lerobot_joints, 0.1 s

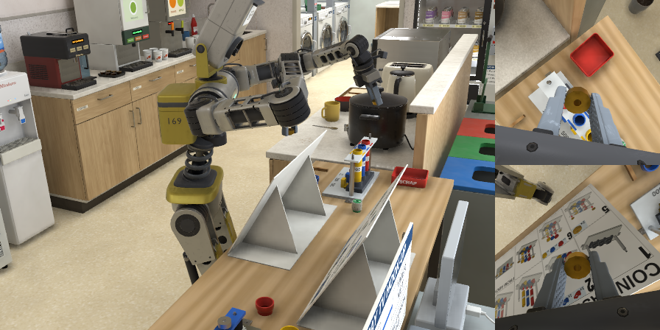R joints 105 33 -78 125 -68 99 -40, 292 -82 282, 0 0 -100, 70 71 0, 29. L joints 96 28 -74 77 -111 100 63, 587 176 306, 37 12 -92, 32 -95 0, 29. Torso joints 465. Base. Camera 335 -1671 804, -10 92 -37, 99 10 -4
{"right_j1.pos": 104.7, "right_j2.pos": 32.7, "right_j3.pos": -77.8, "right_j4.pos": 125.2, "right_j5.pos": -67.9, "right_j6.pos": 98.8, "right_j7.pos": -39.7, "right_grip.pos": 26, "left_j1.pos": 95.8, "left_j2.pos": 27.9, "left_j3.pos": -73.9, "left_j4.pos": 76.9, "left_j5.pos": -110.7, "left_j6.pos": 100.0, "left_j7.pos": 62.9, "left_grip.pos": 26, "t1.pos": 464.6, "forward.pos": 0.0, "left.pos": 0.0, "turn_left.pos": 0.0}

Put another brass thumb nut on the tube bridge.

{"right_j1.pos": 104.8, "right_j2.pos": 32.7, "right_j3.pos": -77.7, "right_j4.pos": 125.2, "right_j5.pos": -67.9, "right_j6.pos": 98.8, "right_j7.pos": -39.7, "right_grip.pos": 0, "left_j1.pos": 92.5, "left_j2.pos": 28.6, "left_j3.pos": -73.8, "left_j4.pos": 72.9, "left_j5.pos": -108.1, "left_j6.pos": 100.6, "left_j7.pos": 64.2, "left_grip.pos": 17, "t1.pos": 464.7, "forward.pos": 0.1, "left.pos": 0.0, "turn_left.pos": 0.0}
